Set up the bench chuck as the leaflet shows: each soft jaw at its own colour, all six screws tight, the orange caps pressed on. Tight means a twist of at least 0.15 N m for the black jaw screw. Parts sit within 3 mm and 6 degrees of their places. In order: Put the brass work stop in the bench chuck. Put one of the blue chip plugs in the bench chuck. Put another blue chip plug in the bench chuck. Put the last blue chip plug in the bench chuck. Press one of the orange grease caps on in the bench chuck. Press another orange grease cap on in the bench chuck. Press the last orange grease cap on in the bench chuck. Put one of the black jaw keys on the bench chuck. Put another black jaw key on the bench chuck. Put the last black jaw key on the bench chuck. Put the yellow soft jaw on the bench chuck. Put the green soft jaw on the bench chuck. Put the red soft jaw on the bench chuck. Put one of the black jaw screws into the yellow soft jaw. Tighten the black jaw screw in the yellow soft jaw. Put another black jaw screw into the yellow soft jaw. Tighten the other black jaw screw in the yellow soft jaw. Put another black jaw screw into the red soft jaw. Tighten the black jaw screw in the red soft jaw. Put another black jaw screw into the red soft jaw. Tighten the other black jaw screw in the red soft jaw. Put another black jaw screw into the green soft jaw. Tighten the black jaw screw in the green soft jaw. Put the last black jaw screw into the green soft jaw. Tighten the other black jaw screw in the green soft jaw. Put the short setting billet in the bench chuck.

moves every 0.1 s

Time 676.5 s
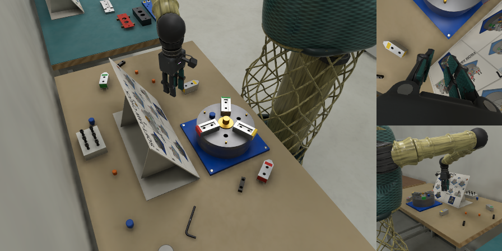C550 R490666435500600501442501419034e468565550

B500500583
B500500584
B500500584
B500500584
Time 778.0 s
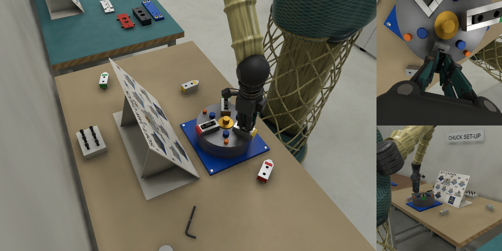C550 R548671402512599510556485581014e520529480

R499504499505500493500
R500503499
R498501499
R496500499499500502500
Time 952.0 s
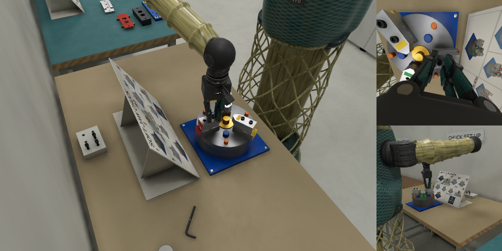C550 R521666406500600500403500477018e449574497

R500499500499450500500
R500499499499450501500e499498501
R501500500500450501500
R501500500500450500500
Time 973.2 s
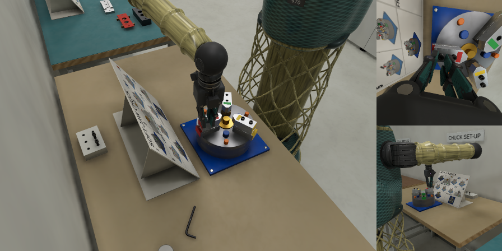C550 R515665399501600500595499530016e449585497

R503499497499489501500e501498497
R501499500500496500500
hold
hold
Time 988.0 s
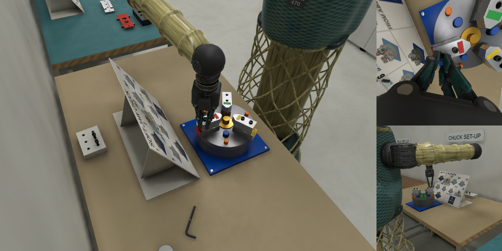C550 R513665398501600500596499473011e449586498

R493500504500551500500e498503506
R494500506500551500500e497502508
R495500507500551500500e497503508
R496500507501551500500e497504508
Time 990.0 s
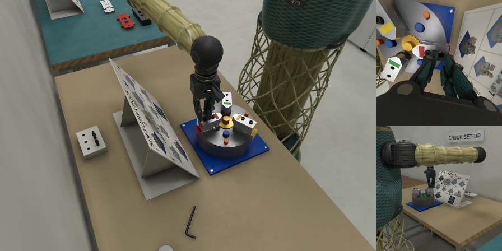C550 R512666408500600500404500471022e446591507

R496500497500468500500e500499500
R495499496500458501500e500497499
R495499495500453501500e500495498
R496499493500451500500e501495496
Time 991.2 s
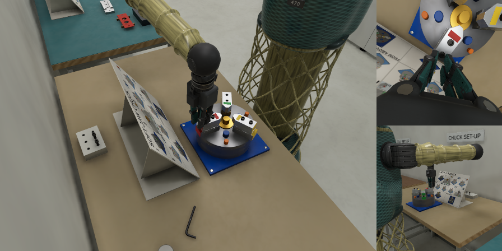C550 R511665400501600500575499434017e448586500

R508500496500448501500e503497492
R509500498500449500500e503498493
R508499499500454500500e502498495
R506499500499464500500e502497496
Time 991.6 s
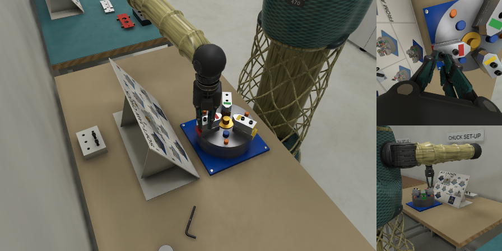C550 R514665398500600500600500503017e449585497

R504500500500477500500e501499498
R501499500500490500500
hold
hold
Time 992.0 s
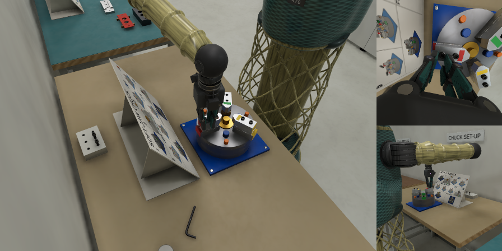C550 R515665398500600500597500524017e449585497

hold
R499500499500511500483
R497500499500523500500
R494500500500536500500e498501504
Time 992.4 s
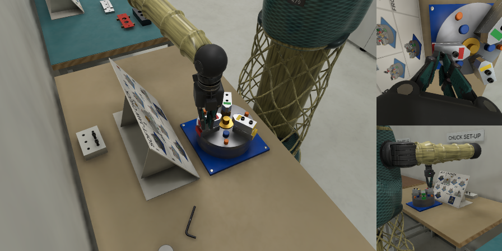C550 R514665398501600500600499508011e449585497

R492500501500546500500e498503505
R492500503500551500500e498505506
R492500504500552500500e497503508
R494500505500551500500e497504508
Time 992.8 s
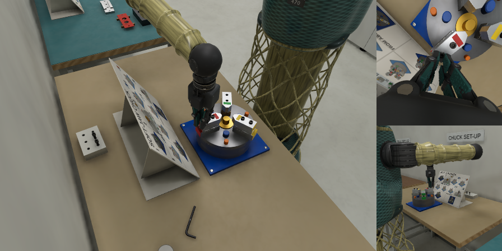C550 R511665399501600500578499438010e448586500

R495500506501551500500e498503506
R496500507501551500500e497504508
R497500508501551500500e497503508
R499500508501550500500e498503506
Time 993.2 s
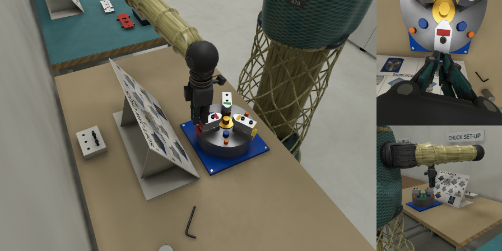C550 R509665403501600500512500401010e447588504

R501500508500549500500e498504507
R502500507500549500500e498503506
R503501506501549500500e499504503
R504501505501549499500e499504503
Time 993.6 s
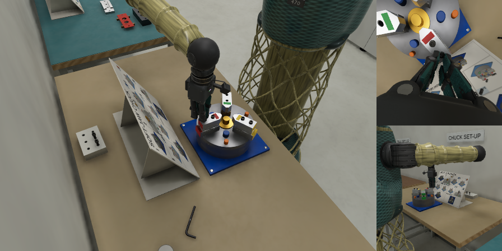C550 R510666406500600500441500419010e446590506

R505501504500549499500e500506502
R505501503500542500500e500505501
R504501501500532500500e500503500
R502501500501519500500e500501499
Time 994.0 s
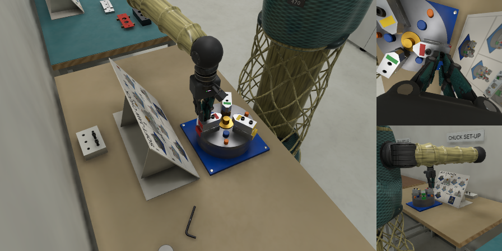C550 R512666408500600499405500469010e446591507

hold
R499501499500502500500
hold
R499501499500500500500
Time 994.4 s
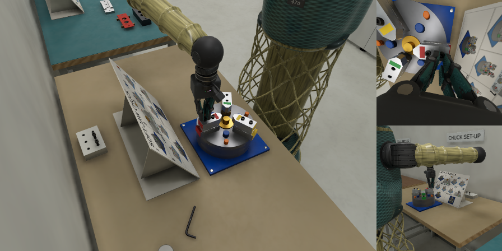C550 R513666408500600500403500476010e446591507

R499501499500499500514
R498501499500492500506
R497501499500481500500
R496499497500469501500e500497499
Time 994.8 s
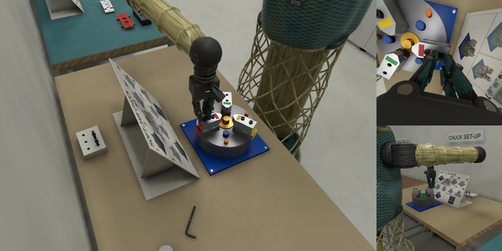C550 R512666408501600500407500463017e446591507

R495499496500458501500e500497499
R495500494500452500500e500497499
R496500493500451500500e501495496
R498500493500451500500e502496494
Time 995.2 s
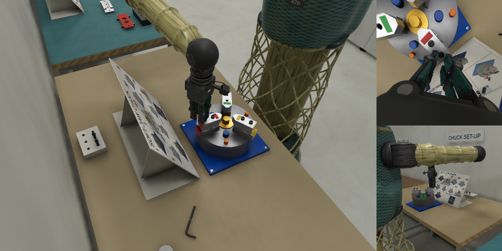C550 R509666405500600500452500412017e446589506

R499499493500452501500e502497494
R500499492500451501500e501496495
R501500492500450500500e502495493
R502500492500449500500e503497492
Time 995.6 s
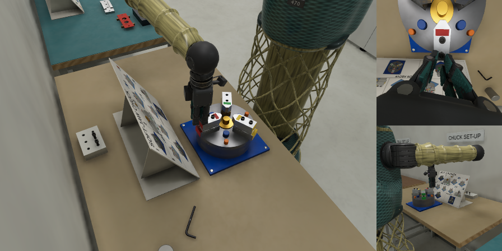C550 R509666402500600500526500403017e447588503

R504499493500449500500e503497492
R506500494499449500500e503495492
R507500495499449501500e503495492
R508499496500449501500e502498494
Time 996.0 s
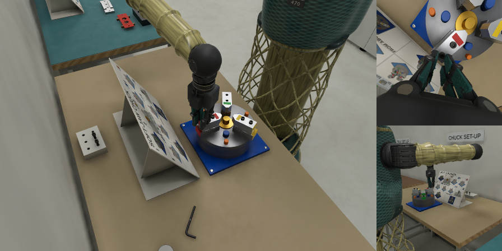C550 R511666399500600500586500450017e448586499

R509499497500449500500e503499493
R509500499500454500500e502499495
R506500500500464500500
R504500501500477500500
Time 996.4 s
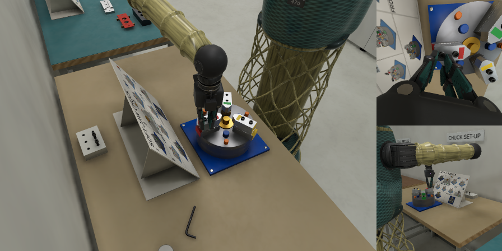C550 R515666398500600500599500516017e449585497

R502499500499490500500
hold
R499500500500500500500
hold
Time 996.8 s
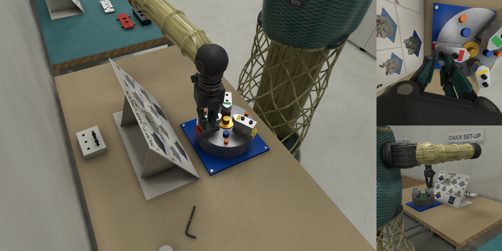C550 R515666398500600500597500525017e449585497

R500500500
R500499500500505500483
R498499500500515500500
R496500500500528500500
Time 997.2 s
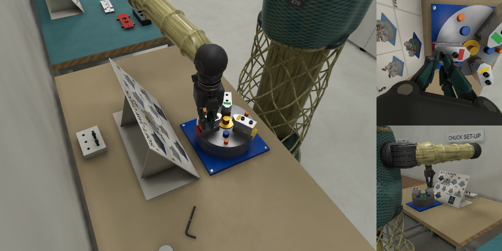C550 R515665398500600500599500514011e449585497

R493500500501541500500e499505503
R492500502501548500500e498505505
R492500503500550500500e497502507
R493500505500551500500e497504508
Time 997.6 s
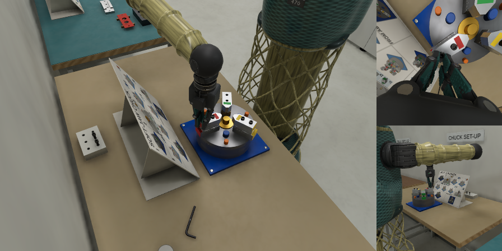C550 R511666399501600500585499448010e448586499

R494501506500551500500e497503508
R495501507500551500500e497501508
R497501508501551500500e497503508
R498501508501551500500e498506507
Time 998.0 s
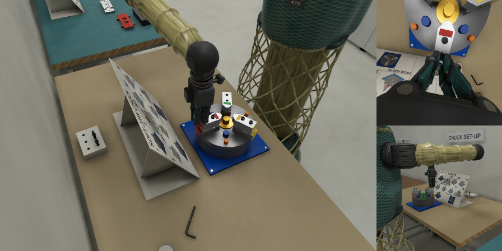C550 R509666402500600499523499403010e447587503

R500501508501550500500e498504506
R501501507501548500500e498505506
R502501507501548500500
R504501506501549500500
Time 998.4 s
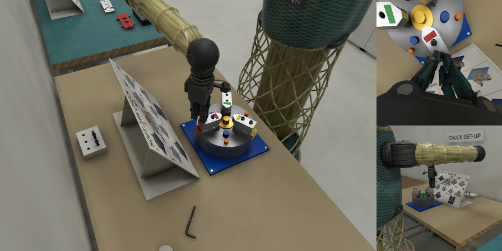C550 R510666405500600500451500413010e446589506

R505501505500549499500e499504503
R505501504500547499500e500508502
R505501503501538500500e500505500
R503501501501527500500e501503498
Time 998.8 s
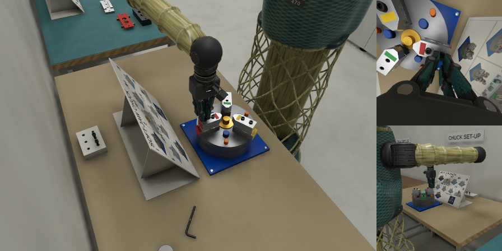C550 R512666408500600500407500463010e446591507

R502501500500514500500
R500501500500505500500
hold
hold
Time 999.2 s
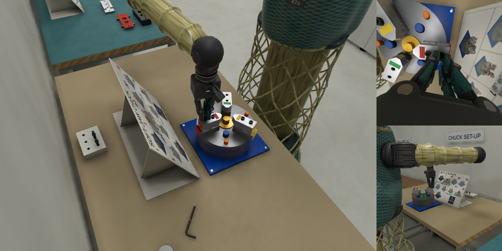C550 R513666408500600500403500476010e446592507

R497501499500489500514
R496501498500476500506
R495501497500464500500e501497498
R495499495500455501500e501497497
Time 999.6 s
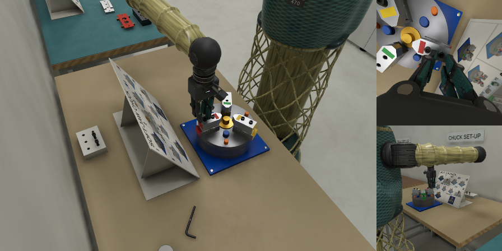C550 R511666407500600500416500446017e446591507

R496499494500452501500e500496498
R497499493500452500500e501495496
R497500493500451500500e501495496
R499500492500451501500e501496495
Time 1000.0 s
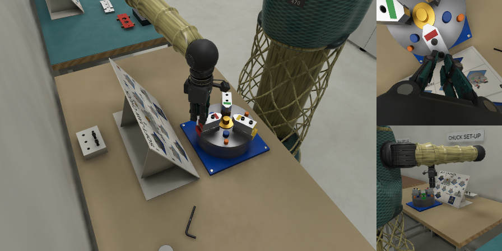C550 R509666404501600500475500403017e446589505

R500500492500451501500e502496493
R502499492500450500500e503497492
R504499492500449500500e503497492
R505500493500449501500e503495491
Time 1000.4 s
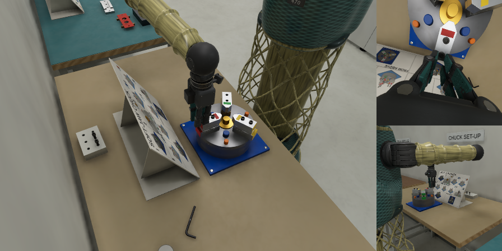C550 R510666401501600500549500413017e448587502

R506500494500449501500e502496493
R507499495500449500500e502497494
R508499497500449500500e502495494
R509500498499449500500e502497495
